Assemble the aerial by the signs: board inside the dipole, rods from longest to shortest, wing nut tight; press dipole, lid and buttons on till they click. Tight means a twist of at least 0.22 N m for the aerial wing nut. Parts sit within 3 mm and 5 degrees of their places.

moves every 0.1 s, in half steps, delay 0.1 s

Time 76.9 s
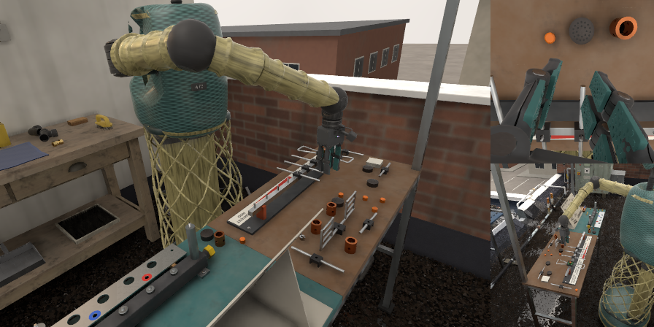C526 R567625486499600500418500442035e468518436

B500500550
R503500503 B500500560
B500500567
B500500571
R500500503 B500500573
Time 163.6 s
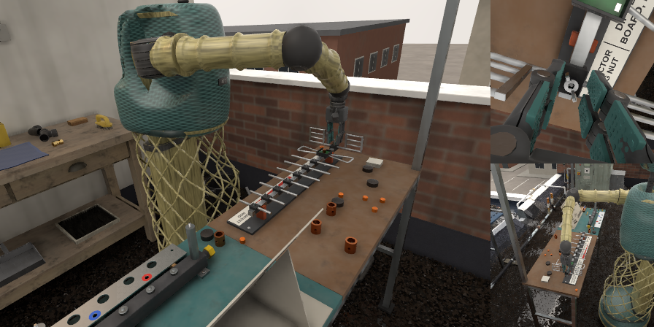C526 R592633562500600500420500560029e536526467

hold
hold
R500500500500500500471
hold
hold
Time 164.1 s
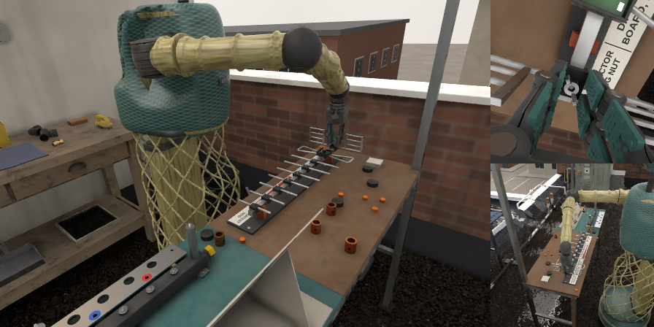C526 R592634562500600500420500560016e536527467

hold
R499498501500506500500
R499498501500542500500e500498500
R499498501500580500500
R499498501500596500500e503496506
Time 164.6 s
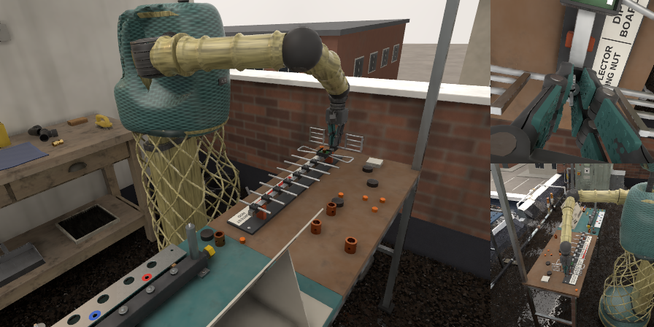C526 R592634562500600500435500576011e536527467

R499498501500600500500e500500500
R499498501500598500500
R499498501500598500500e503494506
R499498501500598500500
R499498501500598500500e501494504
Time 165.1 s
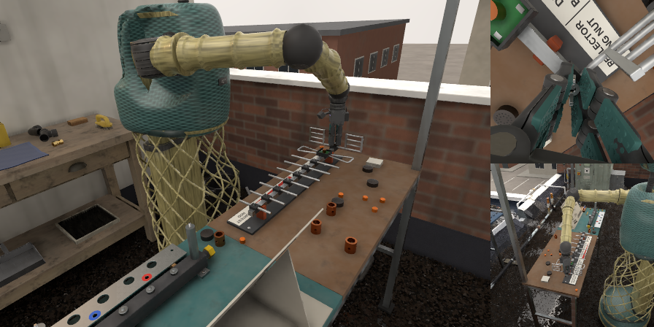C526 R592634562500600500523500597011e537525468

R499498501500600500500e499494499
R499498501500598500500e500498500
R499498501500598500500
R499498501500600500500e501490504
R499498501500600500500e501492504
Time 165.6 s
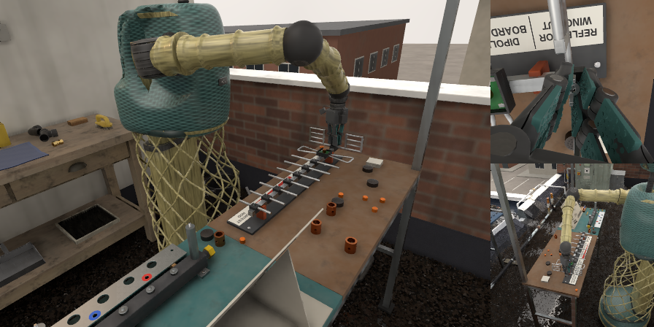C526 R592634562500600500592500539011e537523469

R499498501500600500500e501492504
R499498501500598500500e501492504
R499498501500600500500e501490504
R499498501500598500500e501492504
R499498501500600500500
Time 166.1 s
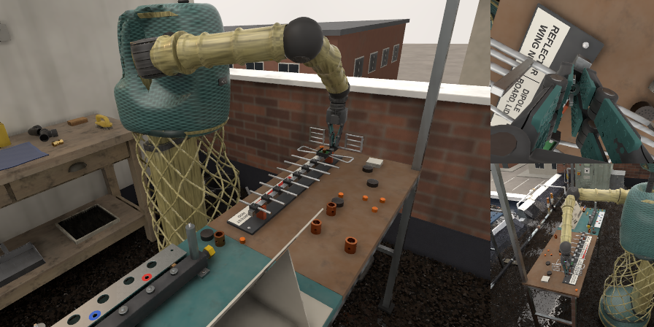C526 R592634562500600500586500448011e537521470

R499498501499600499500e501484507
R499498501499598499500e500490503
R499498501500598500500
R499496501500602500500e501484507
R499496501500602500500e500490503
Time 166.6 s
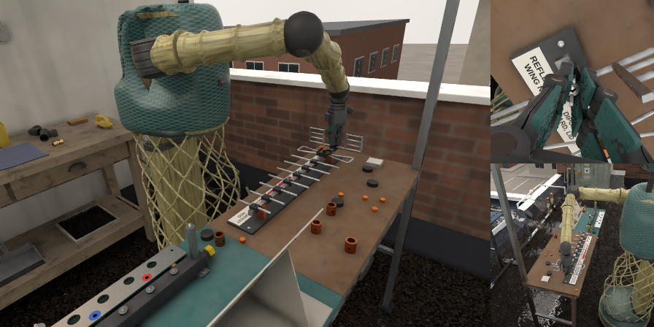C526 R592634562500600500508500400011e538517472

R499496501501604499500
R499496501501604499500e501478510
R499496501500604500500e502484511
R499496501500604500500e501482510
R499496501500604500500e502480514
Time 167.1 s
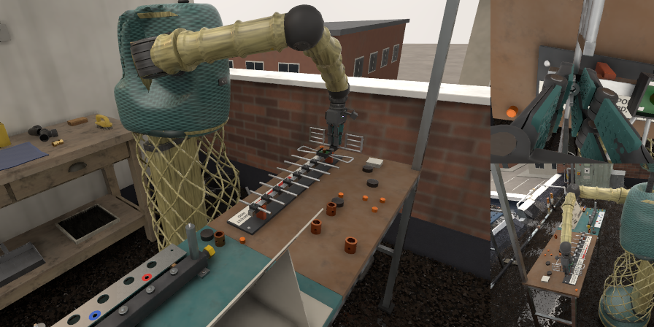C526 R592634562500600500421500438010e538513474

R499496501500604500500e501478513
R499496501500604500500e501478513
R499496501500598500500
R499496501500560500500e501484510
R499496501500522500500
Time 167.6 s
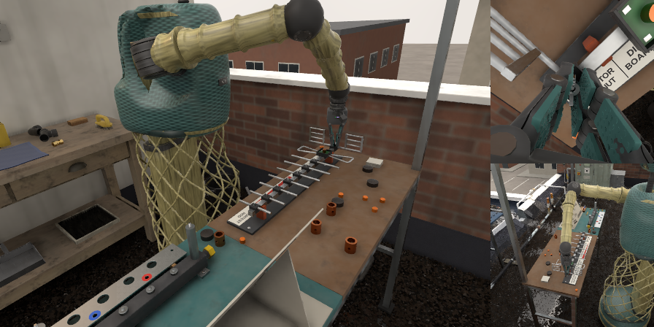C526 R592634562500600500403500526010e539507479

hold
hold
R499496501500498500518
hold
hold
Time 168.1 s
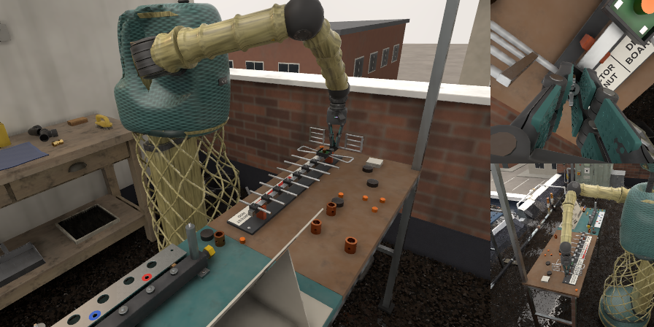C526 R592634562500600500404500530017e539507479

hold
R501496499
R501480499
R500464500500494500500e492480491
R499472501500456500500e493496487
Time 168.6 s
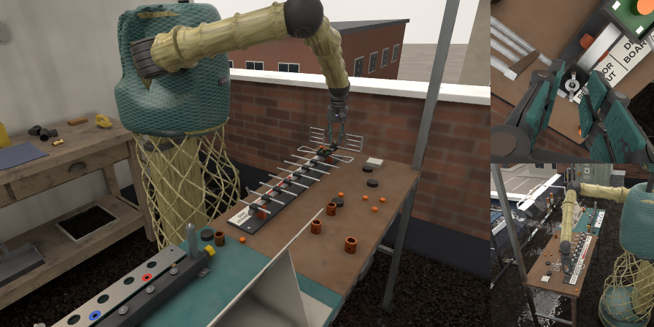C526 R592631562500600500404500529029e538506479

R499490501500416500500e496518481
R501502499500400500500e498526480
R501502499500396500500e499524484
R499500501500398500500e499520487
R499500501500400500500e498520486
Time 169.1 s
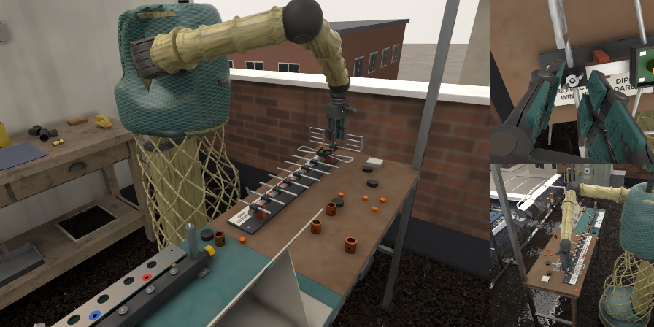C526 R592628562500600500414500450029e537509474

R500500500500400500500e499520490
R501500499500400500500e499520490
R500500500499400499500e499520490
R500498500499400499500
R499500501500402500500e499514493
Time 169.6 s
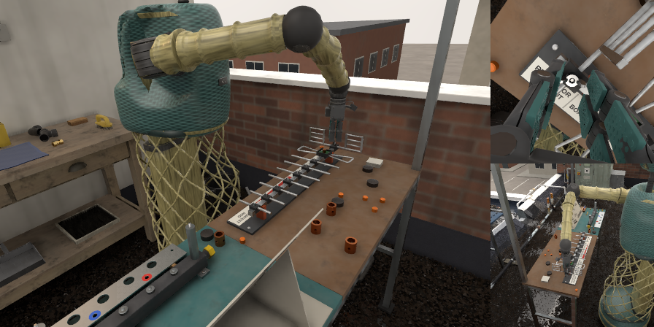C526 R592628562500600500491500400029e537514471

R499500501500400500500e499514493
R500502500499400501500e499516493
R500500500499400501500
R500500500500424500500e500510497
R501498501500464500500
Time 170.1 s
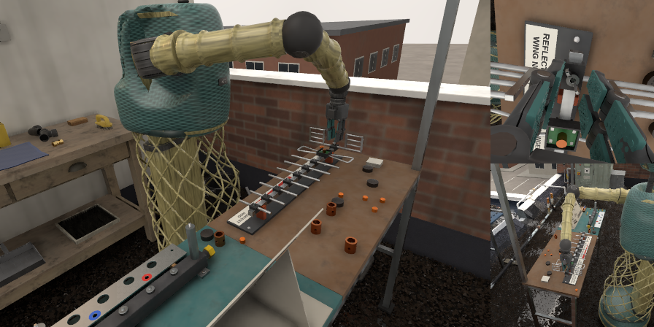C526 R592628562500600500574500433029e537517469

hold
hold
hold
R500518500
R499534499
R499528501
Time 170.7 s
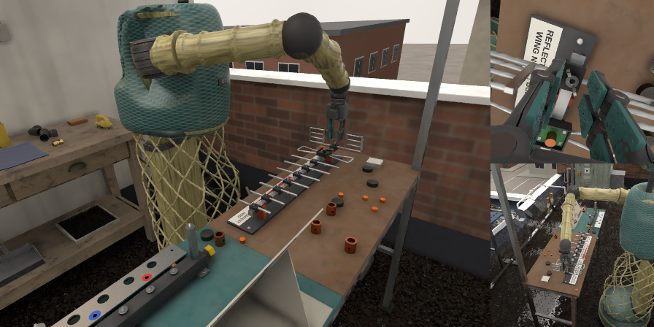C526 R592630562500600500580500440029e537519469

R500512503e500514497
R499504501e499510496
Re500502500
hold
R500498500500500500471
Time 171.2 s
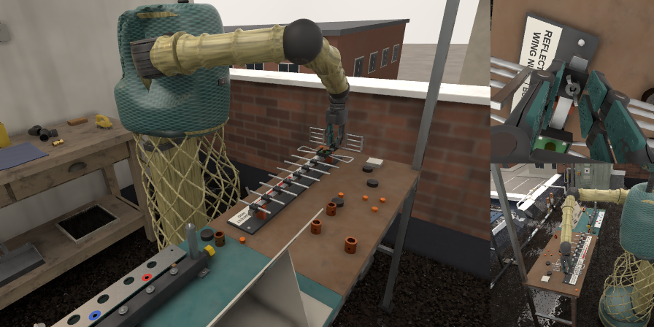C526 R592634562500600500580500439029e537522470

hold
hold
hold
hold
hold
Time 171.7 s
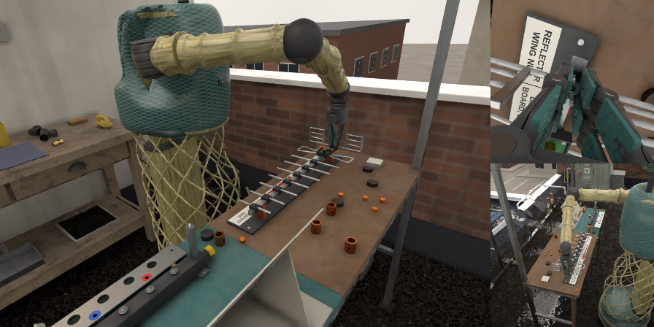C526 R592634562500600500580500440011e537522470

R499500501500506500500
R499500501500544500500
R499500501500582500500e506458524
R499500501500598500500e507434537
R499500501500604500500
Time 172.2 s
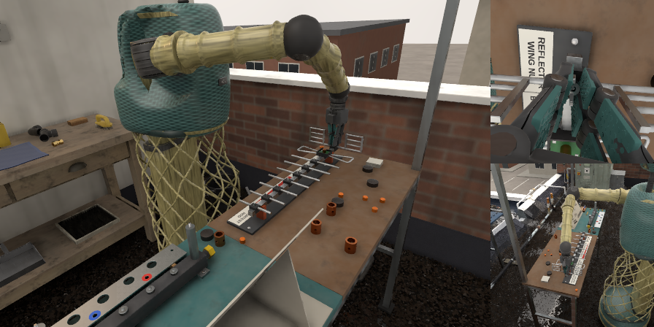C526 R592634562500600500557500418011e538518472

R499500501499604499500e503464524
R500498500499604499500e502476517
R500498503500602500500
R500498503500602500500e502474520
R499498501500602500500e501474518
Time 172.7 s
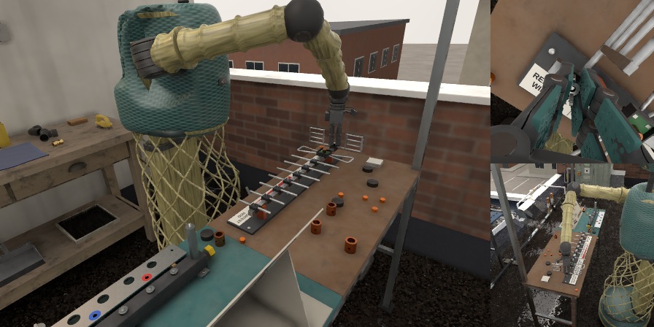C526 R592634562500600500463500407011e539507479

R500498500500602500500e501472521
R500498503500580500500e501478518
R499498501500540500500
hold
hold
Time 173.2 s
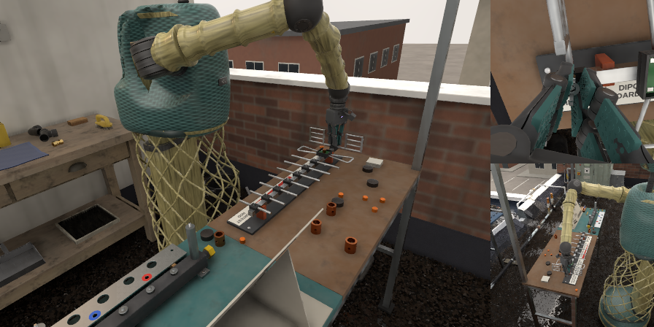C526 R592634562500600500410500456010e539502483

R499498501500504500517
hold
hold
hold
R501496499
